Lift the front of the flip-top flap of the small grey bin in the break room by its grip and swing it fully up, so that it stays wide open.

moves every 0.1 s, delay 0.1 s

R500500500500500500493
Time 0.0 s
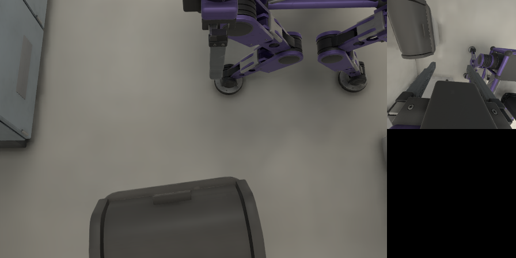C571 R507627325500600499500501600080e535498376

R497508495497500500500
R491521488493499500484
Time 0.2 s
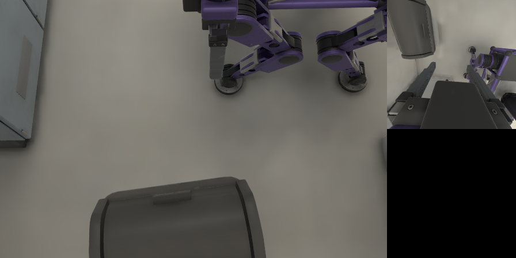C571 R507627324500600499500501600080e535498376

R486532483489498499500
R485538480487497499474
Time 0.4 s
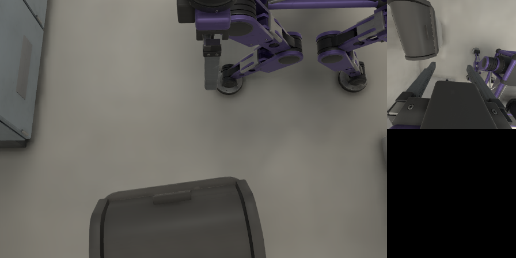C571 R504633321500600492499508600076e532501375

R483540479486498499500
R483541479485498499490
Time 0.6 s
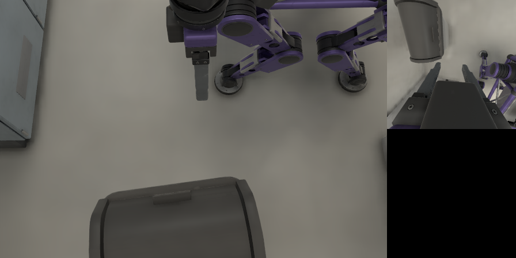C571 R501642317501599483496517598054e525507375

R483541479485498499500
R484541479485498499491
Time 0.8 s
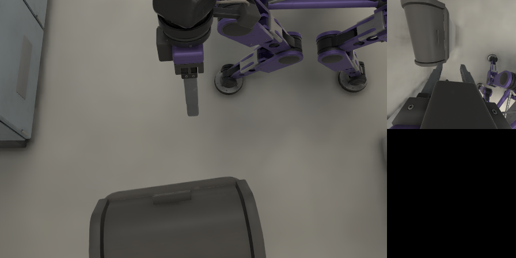C571 R497651312502596472495528596045e517516376

R485542479485497499500
R485541479484497499494
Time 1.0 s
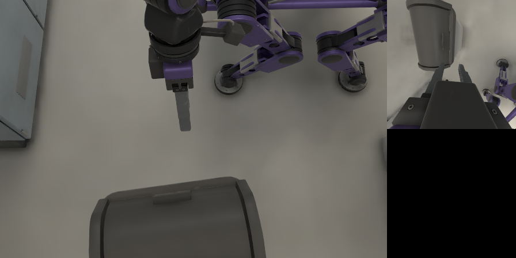C571 R494660308504593463494538592036e509526379

R486541478484498499500
R487540477485498499500
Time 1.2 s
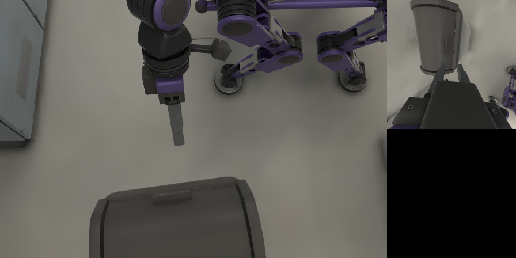C571 R491669303505588453492548588030e501540384

R490537477486498499500
R491533478487498499500
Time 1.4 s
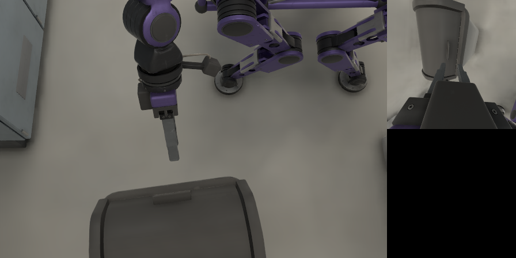C571 R488677298507583444492556582030e497555389

R493527482489498500500
R495520487491499500500
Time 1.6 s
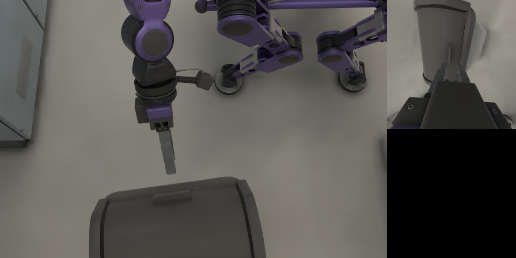C571 R486684294509577437491563577030e496571394

R498511491
R499505497498500500500
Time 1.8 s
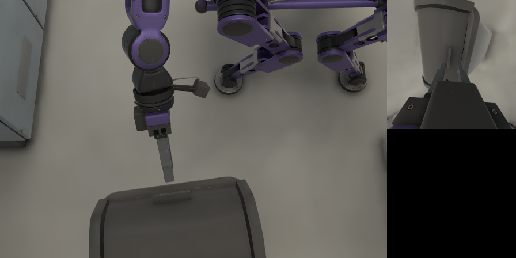C571 R485688291509574433491567573030e498581396

R500501499
hold
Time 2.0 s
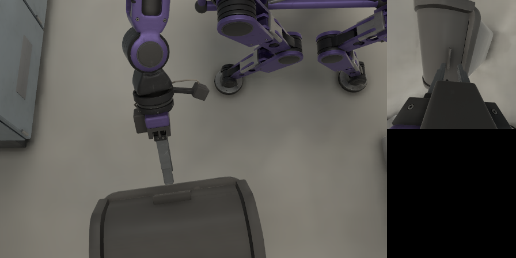C571 R485689291509573433490568573030e499584396

R500500500500500500495
R501504493497500500500
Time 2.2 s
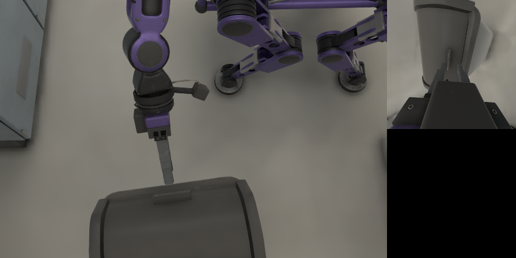C571 R485689291509573433490568573030e499584397

R501512483494500499496
R501516482493500499500
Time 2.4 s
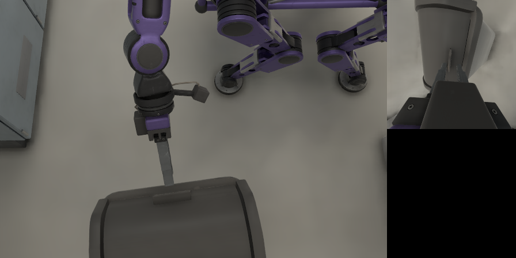C571 R485690288509571430491570571022e500586397

R501514488495501500500
R502511491496501500500e521514485
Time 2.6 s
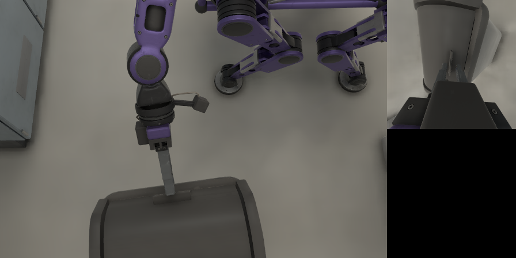C571 R485693285510569428491573568022e506595395

R502510493497500499500e522506479
R500506493498500500500e521505479
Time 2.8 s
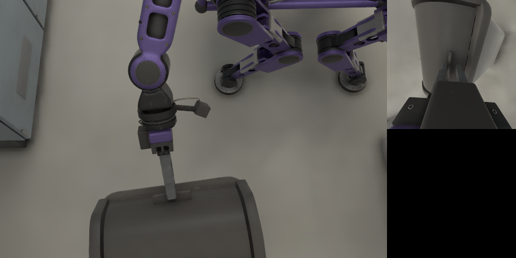C571 R486695284510567426492575566022e511598392

R498500493498501500500e515503487
R499498495498501500500e507501494
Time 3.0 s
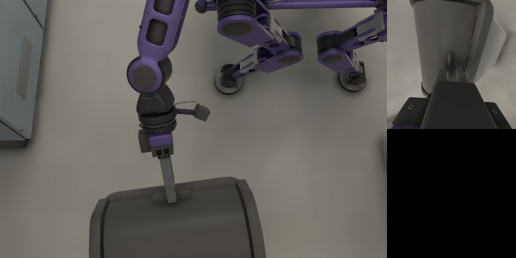C571 R486697282510565425492576565022e515599387

Re501501499
R500500500500500500478
